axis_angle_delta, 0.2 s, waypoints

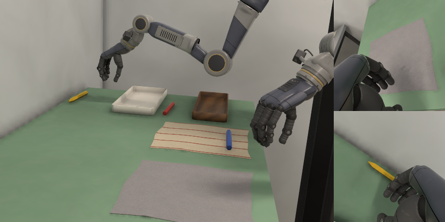R 519 -501 879, 2 -1 -100, 81 -58 3, 28, tips 15 25 124, 21 68 125, 4 68 125, -12 69 122, -28 71 110. L 356 265 894, 2 0 -100, -99 17 -2, 35, tips 15 -21 125, 21 -72 125, 4 -72 125, -13 -73 122, -28 -74 109. Base. Camera 895 944 1176, -38 -89 -27, -93 38 5

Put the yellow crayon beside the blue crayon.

right position: 1.4 -1.1 -0.7; rotation: -0.57 -0.82 0.00 1.3; thumb: 0.0 0.0 0.0; index: 0.0 0.1 0.0; middle: 0.0 0.0 0.0; ring: 0.0 0.0 0.0; little: 0.0 0.1 0.0
left position: 0.0 0.0 0.0; gripper: 3.6; thumb: 0.0 0.0 0.0; index: 0.0 0.0 0.0; middle: 0.0 -0.1 0.0; ring: 0.0 0.0 0.0; little: 0.0 0.0 0.0
base: 0.0 0.0 0.0
